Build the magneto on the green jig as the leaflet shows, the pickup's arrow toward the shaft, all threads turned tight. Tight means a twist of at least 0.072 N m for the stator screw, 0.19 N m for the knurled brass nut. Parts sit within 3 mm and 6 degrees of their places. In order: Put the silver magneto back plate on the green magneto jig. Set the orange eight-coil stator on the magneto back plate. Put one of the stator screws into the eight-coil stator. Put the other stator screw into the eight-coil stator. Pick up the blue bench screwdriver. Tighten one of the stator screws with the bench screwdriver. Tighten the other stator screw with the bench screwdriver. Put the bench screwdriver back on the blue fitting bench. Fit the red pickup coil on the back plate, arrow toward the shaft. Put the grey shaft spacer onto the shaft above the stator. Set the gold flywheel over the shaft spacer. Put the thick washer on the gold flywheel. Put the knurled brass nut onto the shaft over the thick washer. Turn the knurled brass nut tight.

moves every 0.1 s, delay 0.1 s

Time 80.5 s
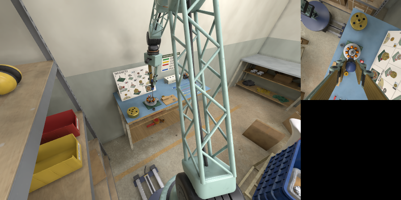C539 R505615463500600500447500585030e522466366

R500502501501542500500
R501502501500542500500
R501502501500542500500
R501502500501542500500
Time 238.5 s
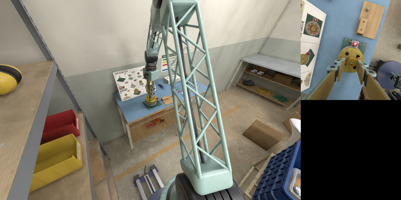C539 R501644460500600499572499431041e518478378

R500499499500459501500
R500500500500459500500
R500501500500464500460
R500500500500479500500
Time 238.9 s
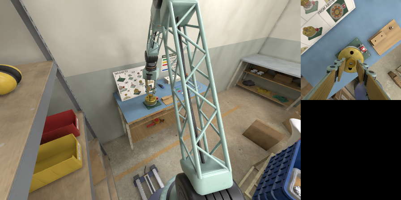C539 R501644460500600499599500484041e518478378

hold
hold
hold
hold
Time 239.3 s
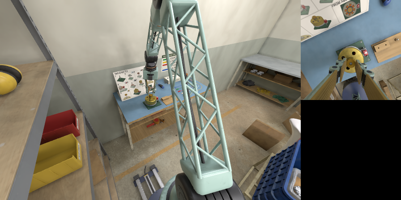C539 R501644460500600499600500495032e518478378

hold
hold
R500500500500517500500
R500500500500534500500
R500500500500541500500
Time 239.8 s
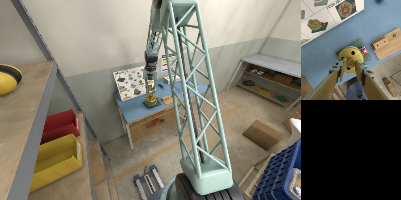C539 R501644460500600499593500464032e518478378

R500500500500541500500
R500500500500541499500
R500500500500541499500
R500500500500541499500
